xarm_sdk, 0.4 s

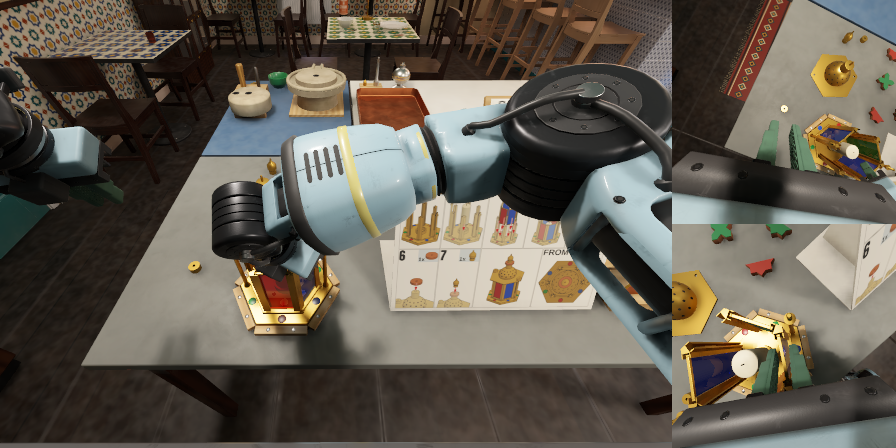R 465 59 137, 36 -21 -91, -50 -87 0, 16. L 479 335 286, 42 7 -90, 19 -98 1, 16. Base. Head 0 47. Camera 173 0 556, 68 0 -73, 0 -100 0
right.set_servo_cartesian([464.7, 58.8, 137.1, 179.9, -24.8, -29.9])
right.set_gripper_position(126)
left.set_servo_cartesian([478.9, 335.2, 286.0, 179.2, -25.3, 11.5])
left.set_gripper_position(126)
base.move(0.0, 0.0, 0.0)
head.move(-0.1, 47.1)

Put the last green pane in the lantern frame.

right.set_servo_cartesian([464.6, 21.2, 186.9, 180.3, -24.7, -33.6])
left.set_servo_cartesian([478.7, 335.1, 286.3, 179.2, -25.3, 11.5])
base.move(0.0, -0.2, 0.0)
